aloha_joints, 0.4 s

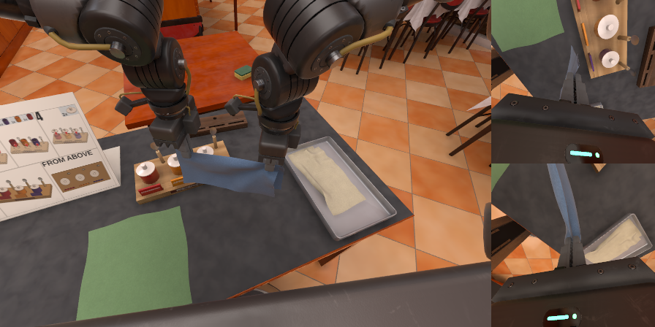R joints 123 15 -105 127 -66 22 131, 391 -97 222, 0 0 -100, 95 -30 0, 2. L joints 121 14 -108 113 -69 23 -98, 452 91 221, 0 0 -100, 95 -31 0, 2. Torso joints 657. Base. Head -7 53. Camera 124 -9 585, 60 -7 -80, -12 -99 0
[2.104, 0.238, -1.878, 1.979, -1.198, 0.409, -1.713, 0.02, 2.147, 0.257, -1.830, 2.221, -1.146, 0.378, 2.279, 0.02, 0.657, 0.000, 0.000, 0.000, -0.121, 0.919]

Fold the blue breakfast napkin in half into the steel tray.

[2.126, 0.215, -1.942, 1.795, -1.206, 0.475, -2.091, 0.03, 2.172, 0.209, -1.821, 2.145, -1.145, 0.428, 2.467, 0.03, 0.658, 0.000, 0.000, 0.000, -0.122, 0.919]
